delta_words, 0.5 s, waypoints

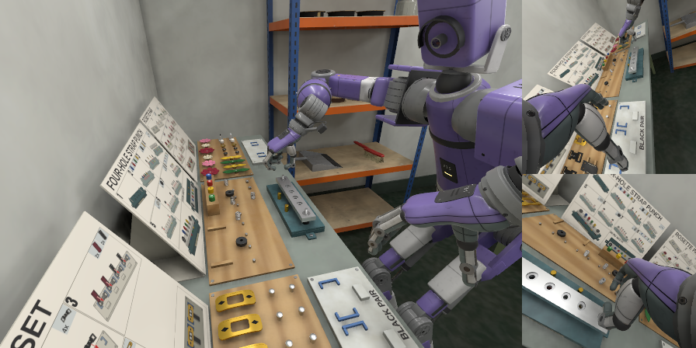R 51 387 793, -3 100 3, -97 -2 -23, 15, tips 17 26 107, 17 68 108, 6 44 74, -10 40 66. L 227 292 295, 0 100 1, 75 1 -66, 96, tips 15 12 123, 21 -106 124, 4 -106 125, -13 -107 122. Base. Camera 478, -1 45 89, 100 3 0

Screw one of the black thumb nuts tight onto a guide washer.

R right 0 open 62t498468518i503536518m499549551r500500500 L right 0
